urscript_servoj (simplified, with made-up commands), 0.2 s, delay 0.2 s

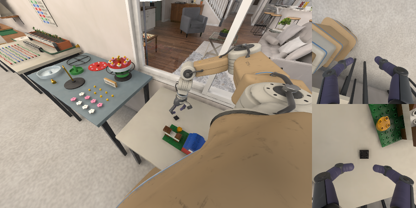R joints 85 71 -109 105 -66 -8 45, 304 -455 71, 1 0 -100, 22 98 1, 41, tips 0 -30 131, 0 27 130. L joints 99 59 -114 130 -74 -8 23, 277 342 133, 0 0 -100, 73 68 0, 51, tips 0 34 146, 0 -33 146. Torso joints 490. Base. Head -42 48. Camera 80 -53 638, 49 -45 -75, -67 -74 0
right: servoj([1.4767, 1.2424, -1.8970, 1.8295, -1.1463, -0.1467, 0.7795])
right: rq_move(173)
right: set_thumb([0.000, -0.030, 0.131])
right: set_index([0.000, 0.027, 0.130])
left: servoj([1.7300, 1.0295, -1.9830, 2.2732, -1.3000, -0.1338, 0.3937])
left: rq_move(152)
left: set_thumb([0.000, 0.034, 0.146])
left: set_index([0.000, -0.033, 0.146])
set_torso([0.490])
set_base([0.000, 0.000, 0.0000])
set_head([-0.7344, 0.8391])

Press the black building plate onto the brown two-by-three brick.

right: servoj([1.4549, 1.2321, -1.9015, 1.8126, -1.1218, -0.1533, 0.7709])
right: rq_move(169)
right: set_thumb([0.000, -0.030, 0.130])
right: set_index([0.000, 0.030, 0.130])
left: rq_move(150)
left: set_thumb([0.000, 0.034, 0.145])
